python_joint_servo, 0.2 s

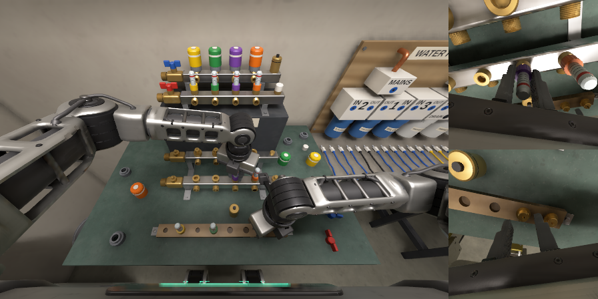R joints 51 42 -92 137 51 -92 69, 223 -118 859, -1 0 -100, 43 -90 0, 33. L joints 76 8 -97 93 76 -82 62, 373 -38 888, 0 0 -100, -43 -91 0, 23. Torso joints 462. Base. Head 0 50. Camera 117 0 1331, 64 0 -77, 0 -100 0
right.servo_j([0.897, 0.733, -1.600, 2.394, 0.883, -1.610, 1.212])
right.gripper.move(0.033)
left.servo_j([1.334, 0.143, -1.701, 1.630, 1.322, -1.423, 1.082])
left.gripper.move(0.023)
torso.move(0.462)
base.move(0.000, 0.000, 0.000)
head.move(0.000, 0.874)

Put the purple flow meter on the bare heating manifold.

right.servo_j([0.898, 0.732, -1.600, 2.395, 0.884, -1.612, 1.213])
left.servo_j([1.336, 0.146, -1.696, 1.631, 1.329, -1.429, 1.079])
left.gripper.move(0.000)
head.move(-0.001, 0.871)
